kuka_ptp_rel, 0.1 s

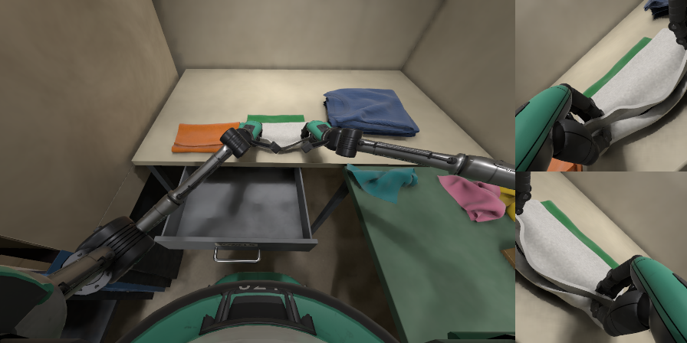R joints 73 55 -94 100 14 -34 75, 594 -183 877, 34 7 -94, 91 22 34, 1, tips 18 45 121, 21 62 126, 5 59 126, -12 54 121, -27 56 109. L joints 34 15 -44 93 0 -55 38, 592 3 877, 34 -9 -94, -91 22 -35, 3, tips 17 -44 121, 20 -62 126, 4 -61 126, -13 -55 121, -28 -57 109. Torso joints 289. Base. Head 0 49. Camera 112 0 1335, 60 0 -80, 0 -100 0

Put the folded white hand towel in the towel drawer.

R: PTP_REL {A1 1.96, A2 -0.19, A3 -0.80, A4 -0.25, A5 2.21, A6 -0.06, A7 -1.12}
R: GRIP(0.0)
L: PTP_REL {A1 1.29, A2 -0.36, A3 0.26, A4 -0.27, A5 1.01, A6 -0.94, A7 -0.64}
L: GRIP(0.0)
